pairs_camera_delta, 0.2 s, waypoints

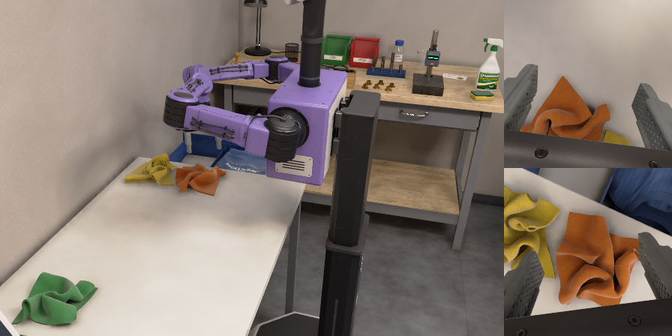R -223 -173 2074, -10 74 66, 95 -13 29, 94. L -164 -71 1859, 7 97 23, -95 13 -29, 94. Base. Camera 1159, 2 -89 -46

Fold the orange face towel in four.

R: position x=-1 y=+1 z=+1 rotation rx=-0.1 ry=+0.0 rz=-0.1 | L: position x=-2 y=+0 z=+1 rotation rx=+0.0 ry=+0.0 rz=-0.1 | base forward=+0 left=+0 turn_left=+0.0
